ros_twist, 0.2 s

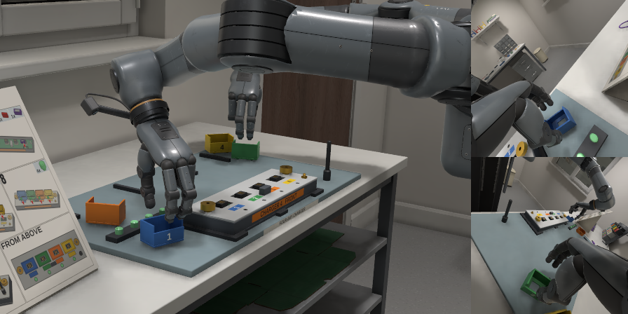R 645 -239 83, -1 2 -100, -31 95 2, 52, tips 17 12 123, 27 81 125, 6 81 125, -13 40 66. L 519 299 75, 0 -1 -100, 93 -36 0, 52, tips 16 -13 123, 27 -81 125, 6 -81 124, -13 -40 66. Base. Camera -139 1297 476, 45 -85 -26, -88 -48 4

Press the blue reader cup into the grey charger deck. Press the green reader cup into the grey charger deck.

right_twist: {linear: {x: 0.018, y: -0.017, z: -0.036}, angular: {x: 0.00, y: 0.00, z: 0.00}}
right_gripper: {position: 0.052}
right_thumb: {thumb_x: 0.000, thumb_y: 0.000, thumb_z: 0.000}
right_index: {index_x: 0.000, index_y: 0.000, index_z: 0.000}
right_middle: {middle_x: 0.000, middle_y: 0.000, middle_z: 0.000}
right_ring: {ring_x: 0.000, ring_y: 0.000, ring_z: 0.000}
left_twist: {linear: {x: 0.000, y: 0.000, z: 0.000}, angular: {x: 0.00, y: 0.00, z: 0.00}}
left_gripper: {position: 0.052}
left_thumb: {thumb_x: 0.000, thumb_y: 0.000, thumb_z: 0.000}
left_index: {index_x: 0.000, index_y: 0.000, index_z: 0.000}
left_middle: {middle_x: 0.000, middle_y: 0.000, middle_z: 0.000}
left_ring: {ring_x: 0.000, ring_y: 0.000, ring_z: 0.000}
cmd_vel: {linear: {x: 0.000, y: 0.000}, angular: {z: 0.00}}
